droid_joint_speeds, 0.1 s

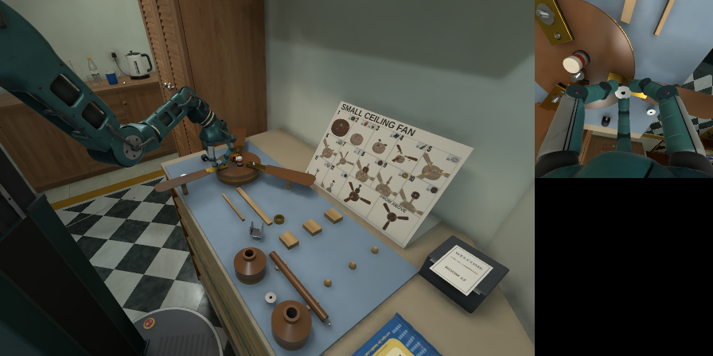R joints -68 19 81 -31 -74 -128, 299 402 92, 0 1 -100, -95 -30 0, 18, tips 0 -18 151, 15 9 152, -15 9 152. Torso joints 838. Base. Camera 441 -378 566, 3 81 -58, 100 -6 -2

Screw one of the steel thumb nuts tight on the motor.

[-0.08, 0.47, -0.77, -0.40, -1.03, 1.77, 0.98, 0.000, 0.027, -0.016, -0.036, -0.021, -0.031, 0.036, -0.016, -0.031, 0.000, 0.000, 0.000, 0.00]
